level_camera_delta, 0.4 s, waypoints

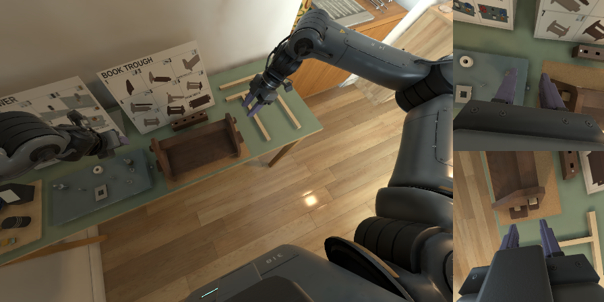R 86 496 368, -42 90 -15, -37 -1 93, 40. L -396 509 225, -16 91 39, 93 0 37, 40. Base. Camera 703, 0 93 36, 100 0 0

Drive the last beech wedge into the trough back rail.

R557478489499500500500 L500501500500500498500 B500500500
